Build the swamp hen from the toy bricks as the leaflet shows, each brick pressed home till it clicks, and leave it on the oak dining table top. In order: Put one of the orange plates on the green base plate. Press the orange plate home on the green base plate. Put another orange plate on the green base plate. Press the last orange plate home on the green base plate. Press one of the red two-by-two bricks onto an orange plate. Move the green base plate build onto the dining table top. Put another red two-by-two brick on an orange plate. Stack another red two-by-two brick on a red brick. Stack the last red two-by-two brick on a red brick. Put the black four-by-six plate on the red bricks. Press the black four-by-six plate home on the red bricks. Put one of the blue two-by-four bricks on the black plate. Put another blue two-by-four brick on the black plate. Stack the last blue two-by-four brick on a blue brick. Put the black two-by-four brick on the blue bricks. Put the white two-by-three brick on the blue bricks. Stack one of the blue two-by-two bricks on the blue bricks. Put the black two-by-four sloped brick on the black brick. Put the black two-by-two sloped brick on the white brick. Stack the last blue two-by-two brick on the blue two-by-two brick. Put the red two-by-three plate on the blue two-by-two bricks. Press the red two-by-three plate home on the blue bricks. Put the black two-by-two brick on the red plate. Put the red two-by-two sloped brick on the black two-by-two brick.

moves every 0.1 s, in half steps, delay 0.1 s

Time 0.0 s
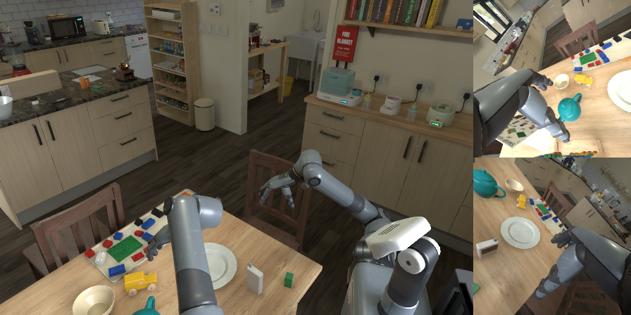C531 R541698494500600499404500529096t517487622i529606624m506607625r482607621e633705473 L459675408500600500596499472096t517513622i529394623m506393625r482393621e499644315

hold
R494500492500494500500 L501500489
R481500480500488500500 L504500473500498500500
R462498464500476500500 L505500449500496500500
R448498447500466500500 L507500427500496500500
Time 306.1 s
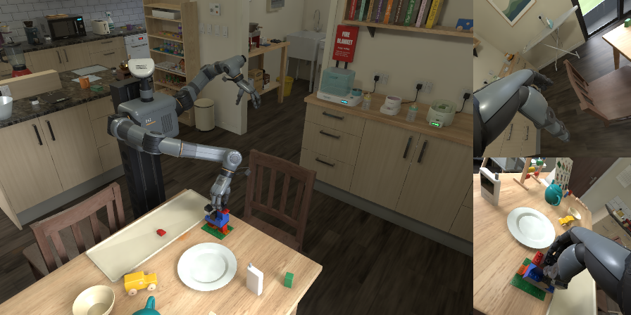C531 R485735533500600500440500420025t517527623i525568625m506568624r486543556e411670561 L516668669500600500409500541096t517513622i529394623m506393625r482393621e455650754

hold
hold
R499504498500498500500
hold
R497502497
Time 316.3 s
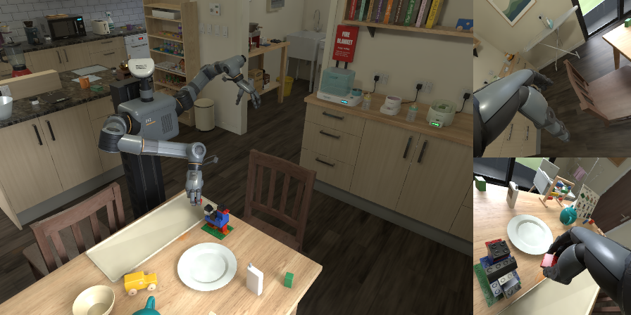C531 R462726530501600500482500402025t516525623i525566625m506567624r487542557e374655540 L516668669500600500409500541096t517513622i529394623m506393625r482393621e455650754

R596498506500560500500
R583502506500554500500
R566506505499546498500
R541514502499528498500
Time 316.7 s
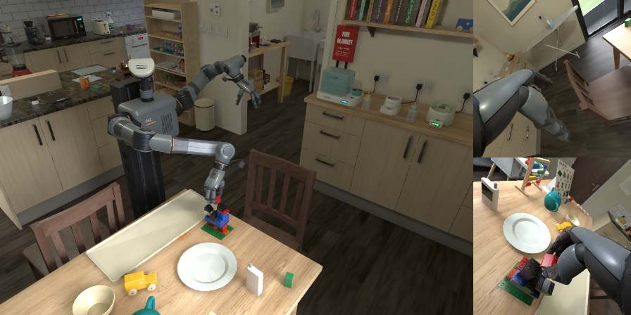C531 R481726532500600500443500418025t516525623i525566625m506567624r487542557e402663553 L516668669500600500409500541096t517513622i529394623m506393625r482393621e455650754

R520520499
R507516496
hold
hold
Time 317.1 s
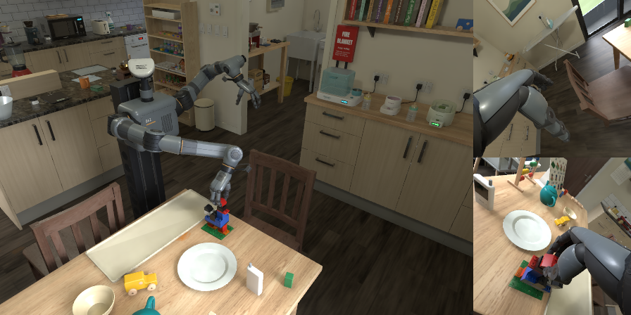C531 R485730532500600499436500423025t516525623i525566625m506567624r487542557e411668562 L516668669500600500409500541096t517513622i529394623m506393625r482393621e455650754

hold
R499504498
R497510497
R499512498
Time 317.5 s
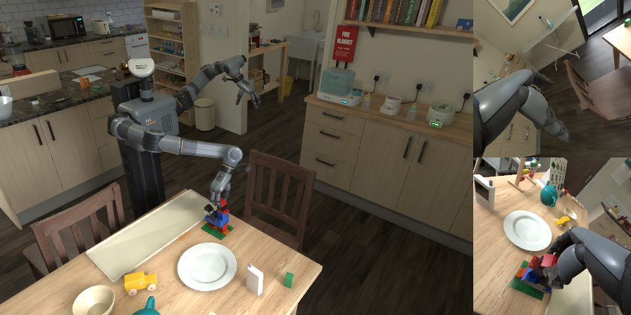C531 R485730532501600499437500423025t516525623i525566625m506567624r487542557e411668562 L516668669500600500409500541096t517513622i529394623m506393625r482393621e455650754

R499508498
R498504501
hold
hold
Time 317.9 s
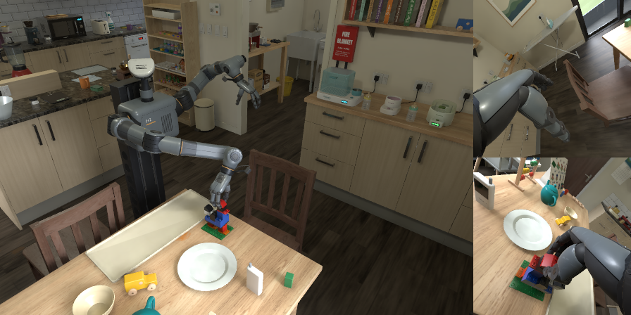C531 R485732532501600499436500423025t516525623i525566625m506567624r486542557e411669561 L516668669500600500409500541096t517513622i529394623m506393625r482393621e455650754

hold
R499502498500498500500
R497502500500496500500
hold
Rt506537485r500501500
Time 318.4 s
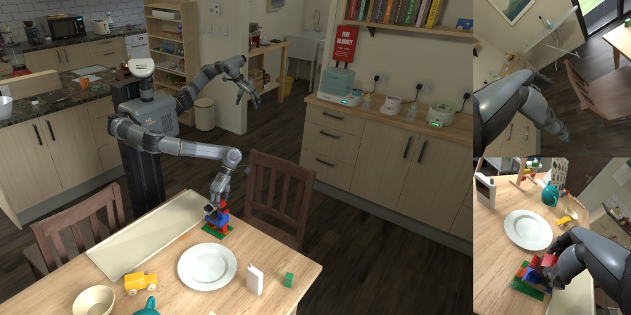C531 R485732532501600499438500422025t517525623i525566625m506567624r487542557e410669561 L516668669500600500409500541096t517513622i529394623m506393625r482393621e455650754

R499502498
R499504498
R499510498
R499516498
R500524500
R500528500
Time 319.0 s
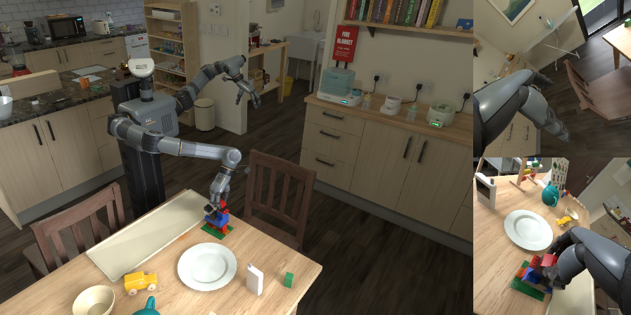C531 R484733532501600499438500422025t517525623i525566625m506567624r486543556e410670561 L516668670500600500409500541096t517513622i529394623m506393625r482393621e455650754

R500528500
R499530498t504537485i498479493m500484494e503504503
Re501504502
hold
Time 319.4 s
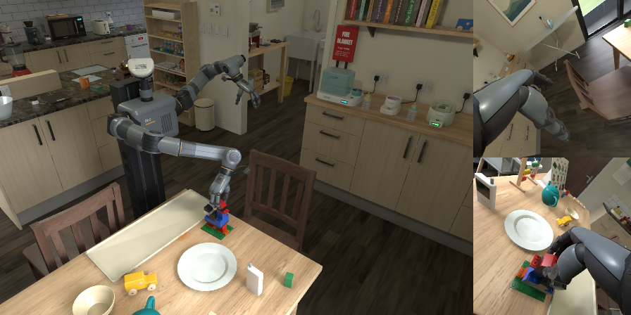C531 R484733532502600498438500422025t517525623i525566625m506567623r486543556e411669561 L515668670500600500409501541096t517513622i529394623m506393625r482393621e455650754

hold
hold
R500514500t502520494i499489497m500492497
R500500500t500501500i500499500m500499500
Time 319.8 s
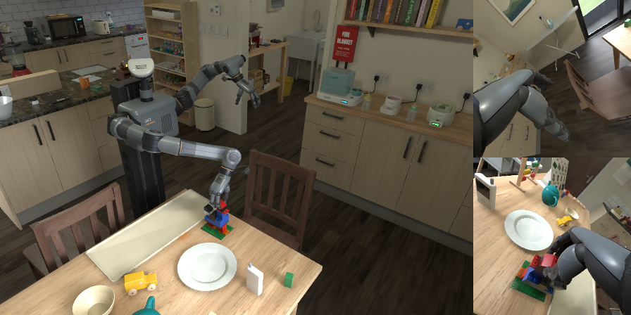C531 R484733532502600498438499422025t516525623i525566625m506567623r486543556e410669561 L515668670500600500409501541096t517513622i529394623m506393625r482393621e455650754

R499500498t500499500i500501500m500501500
R500500500t500499500i500502500m500501500
Rt500499500i500502500m500502500
R500496500t500499500i500503500m500503500
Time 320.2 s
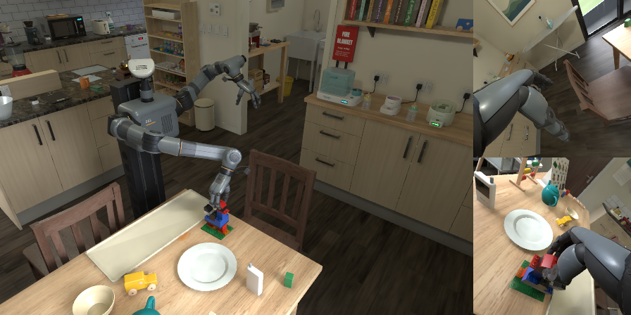C531 R484733532501600499438500422030t516522623i525568625m506568624r486543556e410669561 L516668669500600500409500541096t517513622i529394623m506393625r482393621e455650754

R500484500t500496500i501506500m500507500r500498504
R500466500r500497506
R497444500t501498500m500503501r500497507
R493428495t501500500r500499506
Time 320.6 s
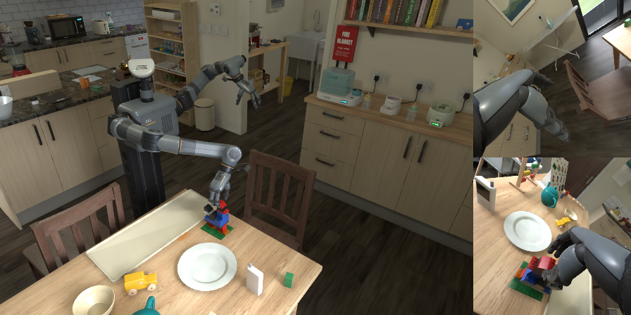C531 R484728532501600499438500422040t516518623i526573625m506575624r487541561e410667560 L516668669500600500409500541096t517513622i529394623m506393625r482393621e455650754

R480426483r500500504e479458484
R463436468t500501500e461444475
R445452455r500500502e448446465
R435466447r500500501e438460460
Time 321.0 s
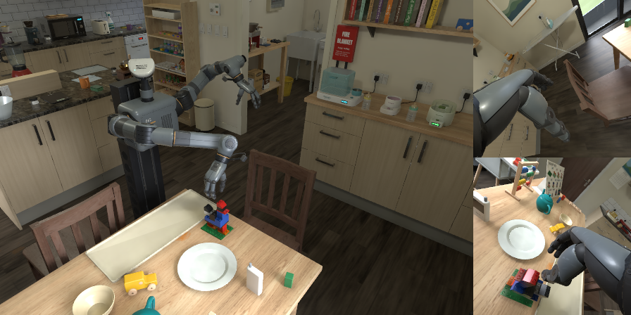C531 R479713527501600499438500422039t517519623i526574625m506574625r487540566e405657557 L516668669500600500409500541096t517513622i529394623m506393625r482393621e455650754

R437474446
R444478451
R458484465
R474488478
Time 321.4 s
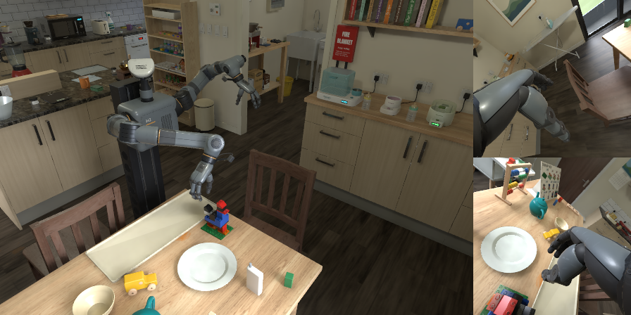C531 R466707516501600499438500422039t517519623i526574625m506574625r487540567e392651549 L516668669500600500409500541096t517513622i529394623m506393625r482393621e455650754

R487494490
hold
hold
hold
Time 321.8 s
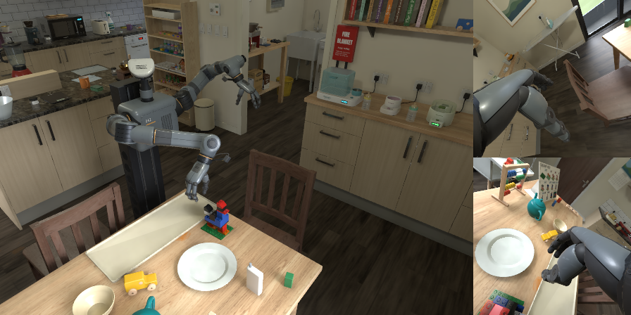C531 R463706514501600499438500422039t517519623i526574625m506574625r487540567e388650547 L516668669500600500409500541096t517513622i529394623m506393625r482393621e455650754

hold
hold
hold
hold
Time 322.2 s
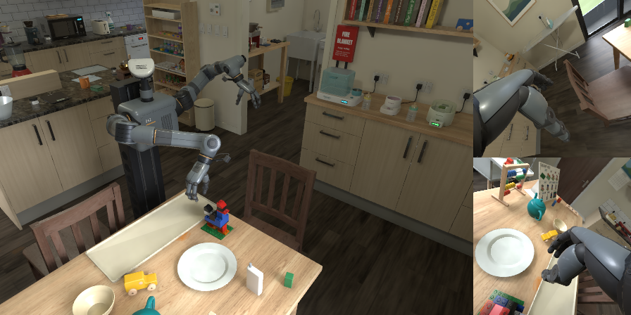C531 R463706514501600499438500422039t517519623i526574625m506574625r487540567e388650547 L516668669500600500409500541096t517513622i529394623m506393625r482393621e455650754

hold
hold
hold
hold
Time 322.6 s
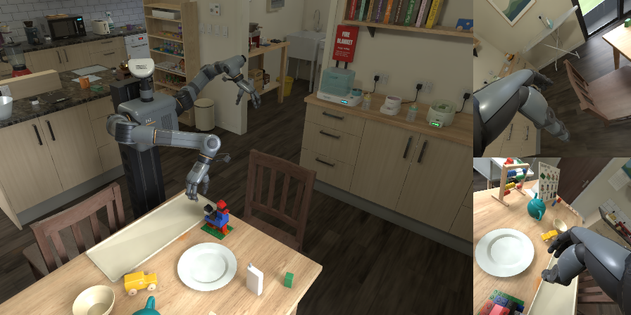C531 R463706514501600499438500422039t517519623i526574625m506574625r487540567e388650547 L516668669500600500409500541096t517513622i529394623m506393625r482393621e455650754

done
